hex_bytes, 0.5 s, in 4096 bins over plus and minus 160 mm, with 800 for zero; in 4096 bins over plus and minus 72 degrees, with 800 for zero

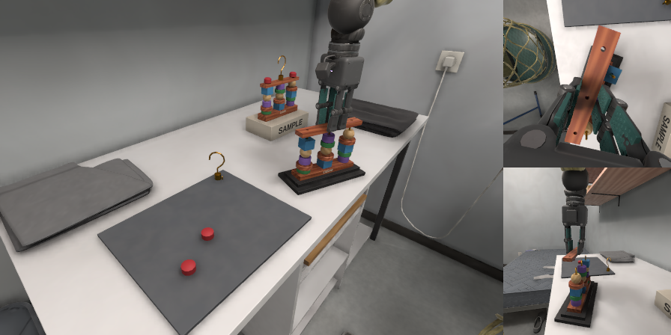R 196 238 616, 0 100 -1, -47 1 88, 27. Camera 1204, 1 52 86, 100 -1 0

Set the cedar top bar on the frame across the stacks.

69595C83780280082DDFB
